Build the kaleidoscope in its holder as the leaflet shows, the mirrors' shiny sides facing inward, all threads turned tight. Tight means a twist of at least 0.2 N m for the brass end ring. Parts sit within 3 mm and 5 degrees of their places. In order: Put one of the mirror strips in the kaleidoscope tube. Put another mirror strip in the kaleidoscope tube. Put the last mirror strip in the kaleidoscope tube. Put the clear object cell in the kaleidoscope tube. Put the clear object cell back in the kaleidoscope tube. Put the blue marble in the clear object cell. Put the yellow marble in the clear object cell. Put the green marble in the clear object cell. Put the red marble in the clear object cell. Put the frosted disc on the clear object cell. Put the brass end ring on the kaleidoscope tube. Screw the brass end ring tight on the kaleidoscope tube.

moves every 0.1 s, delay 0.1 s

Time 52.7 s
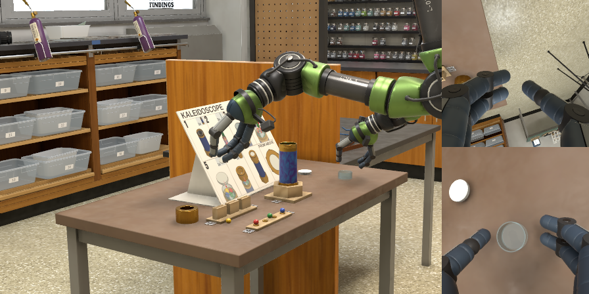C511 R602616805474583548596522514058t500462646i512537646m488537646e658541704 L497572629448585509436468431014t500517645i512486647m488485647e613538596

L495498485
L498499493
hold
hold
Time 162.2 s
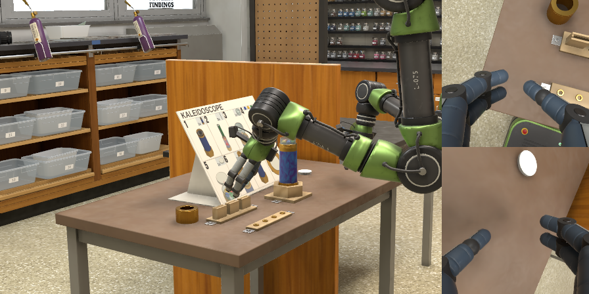C511 R596614806468577555497441581057t500462645i512537646m488537646e652575713 L506600651453587516542506591018t500518646i512483646m488483647e604577605

R478504512482531521500 L477514440504483503500
R478504512484532522500 L480512447503485502500
R479504511485533523500 L485509459502488502500
R478504511486533523500 L489506471502492501500
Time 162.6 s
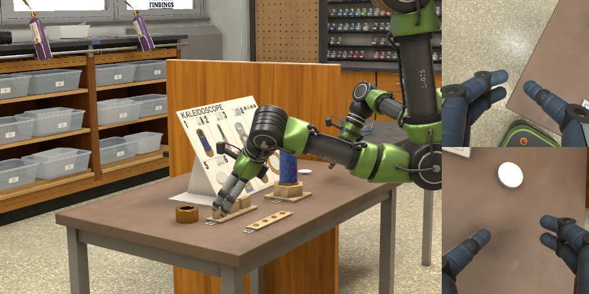C511 R588615810468581550541464584057t500462645i512537646m488537646e649573719 L498604631448585511523501597018t500518646i512483646m488483647e607577609

R478504511487533523500 L494503484501495501500
R478504512487533523500
R478505512486533523500
R478505512486533522500
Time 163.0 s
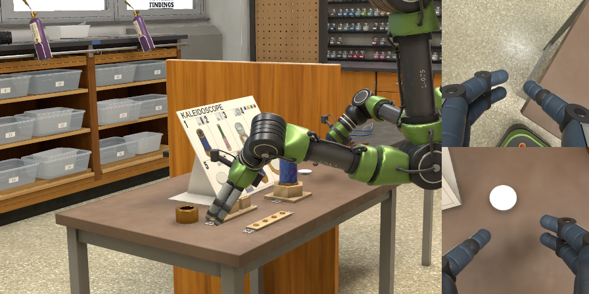C511 R580617814467580549577493564057t500462645i512537646m488537646e649573720 L494606623446584508515500599018t500518646i512483646m488483647e606577611

R480504511487531520500
R482503509489528518500
R486502506492521514500
R491502504495514510500
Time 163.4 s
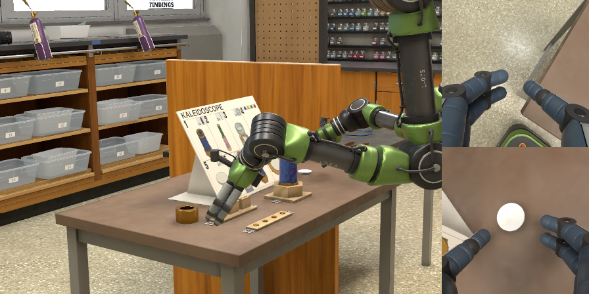C511 R573619819465580548593522530057t500462645i512537646m488537646e648573720 L494606623446584508515500599018t500518646i512483646m488483647e606577611

R496501502498508506500
hold
hold
hold
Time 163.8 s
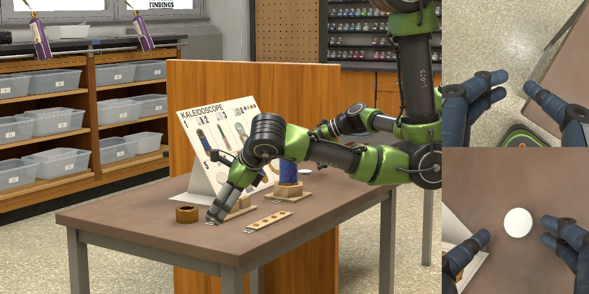C511 R570619820464579549593532516057t500462645i512537646m488537646e647573719 L494606623446584508515500599018t500518646i512483646m488483647e606577611

R499500501496500497500
R497501503491499493500
R494504507482499487500
R493506510475499481500
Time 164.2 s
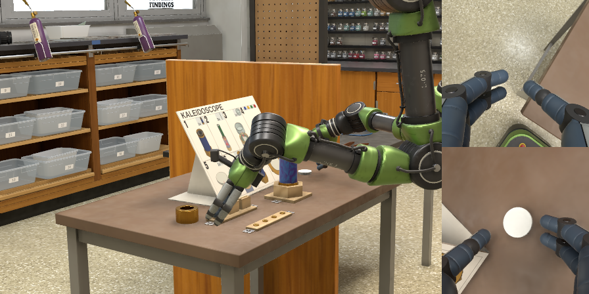C511 R570620820467582546594530515057t500462645i512537646m488537646e646572721 L494606623446584508515500599018t500518646i512483646m488483647e606577611

R492508512471500478500
R492508512470500477500
R494509509475500481500
R496509506481500486500t500503500i500497500m500497500
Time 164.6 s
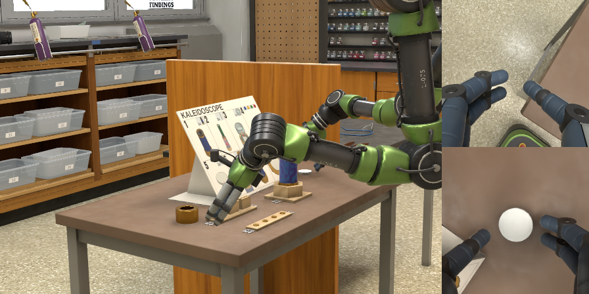C511 R568624824487598517599511509057t500462645i512537646m488537646e635560741 L494606623446584508515500599018t500518646i512483646m488483647e606577611

R499509501489500492500i500498500m500498500
R500507499i500498500
R501505498t500504500i500495500m500495500
Rt500504500
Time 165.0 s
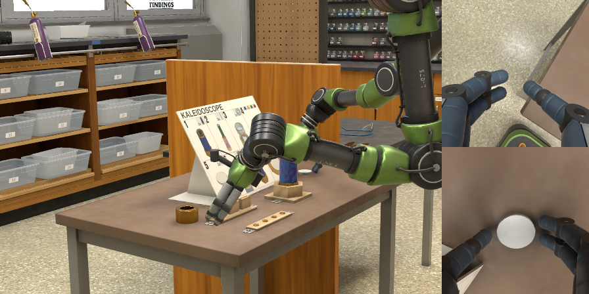C511 R567627825500600500600500508053t500464645i512535646m488535646e626545755 L494606623446584508515500599018t500518646i512483646m488483647e606577611

Rt500504500
Rt500504500i500495500m500496500
Rt500504500m500496500
Rt500504500i500495500m500496500
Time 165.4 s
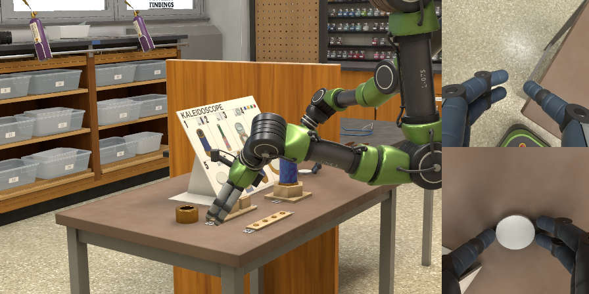C511 R567628825501600500600499508046t500469645i512532646m488530646e625544755 L495606623446584508515500599018t500518646i512483646m488483647e606577611

Rt500504500i500495500m500496500
Rt500499500i500495500m500501500
Ri500495500
Rt500501500i500499500m500499500
Rt500507499i500497499m500495499
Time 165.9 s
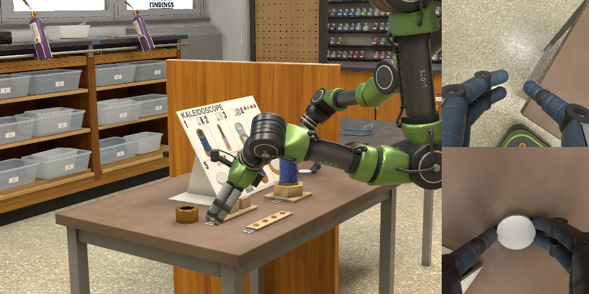C511 R567628825500600500600500508039t500471645i512528646m488528646e625544755 L494606623446584508515500599018t500518646i512483646m488483647e606577611

Rt500511498i500494499m500492499
Rt500512497i500492498m500492498
Rm500491498
Ri500492498
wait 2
R501496498
R501491498
R501482498
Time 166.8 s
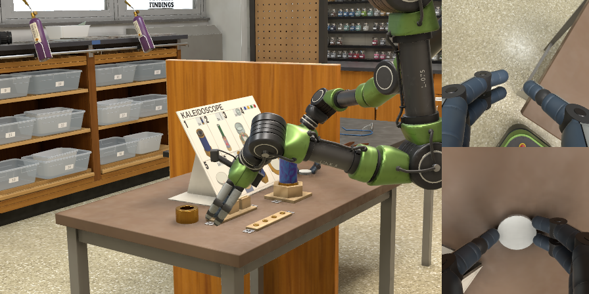C511 R567627825500600500600500508038t500473645i512527646m488528646e626545755 L494606623446584508515500599018t500518646i512483646m488483647e606577611

R502475499
R502476498
R501480499
hold
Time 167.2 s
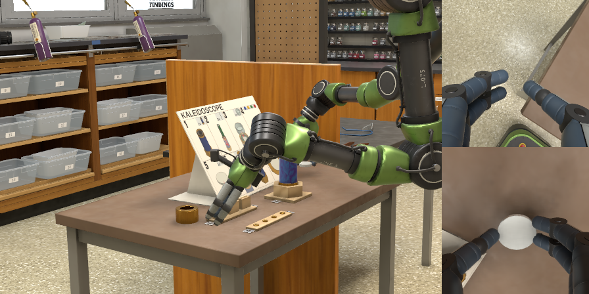C511 R567620825500600500600500508038t500473645i512527646m488528646e627548752 L494606623446584508515500599018t500518646i512483646m488483647e606577611

R500494499
hold
hold
hold
hold
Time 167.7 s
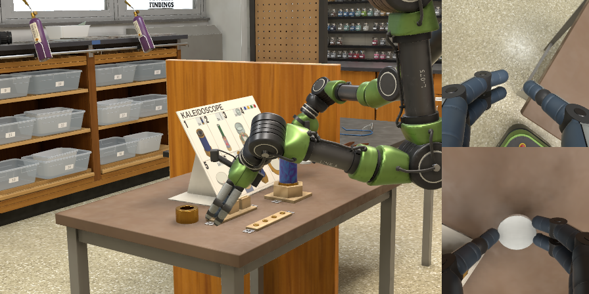C511 R567618825500600500600500508038t500473645i512527646m488528646e628549752 L494606623446584508515500599018t500518646i512483646m488483647e606577611

hold
R500498499
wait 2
R500497499 L501498499
R500493499e499493501 L501493499e499494500
R500486499e499486501 L501486499e499487500
R501478499e500479500 L500478499e499480500
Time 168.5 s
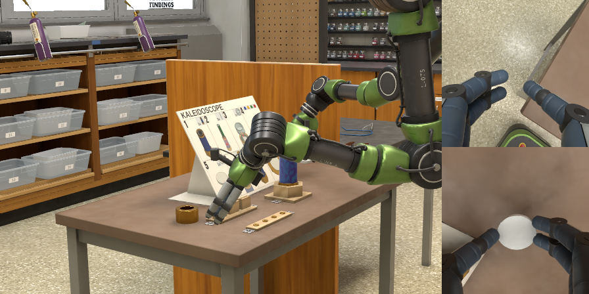C511 R567617825500600500600500508038t500473645i512527646m488528646e627549752 L495605623446584508515500599018t500518646i512483646m488483647e606576611

R501471499e500476500 L500472499e498476499
R501468499e500475500 L500469499e498475499
R501471499e500474501 L501472499e499475500
R501474499e499474501 L501474499e499475500
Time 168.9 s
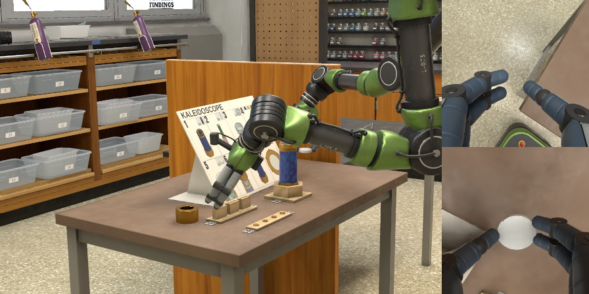C511 R567607825500600500600500508038t500473645i512527646m488528646e628541752 L494595623446584508515500599018t500518646i512483646m488483647e606569611

R501475499e499474501 L500475499e499475500
R500473499e499474501 L500474499e499475500
R500474499e499474501 L500475499e499475500
R501475499e499474501 L501475499e499475500
